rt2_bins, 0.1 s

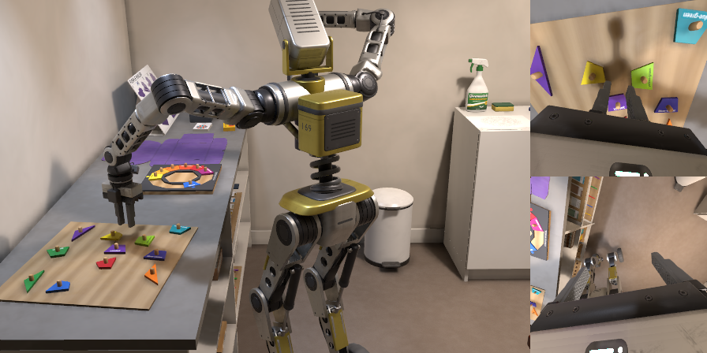R 394 -249 355, 0 0 -100, 0 -100 0, 110. L 164 575 68, 0 -1 -100, -89 -47 0, 28. Base. Camera -1405 1116 794, 78 -51 -35, -56 -83 -3

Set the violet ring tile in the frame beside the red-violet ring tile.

0 128 128 128 128 128 128 0 119 138 125 128 128 128 191 128 128 128
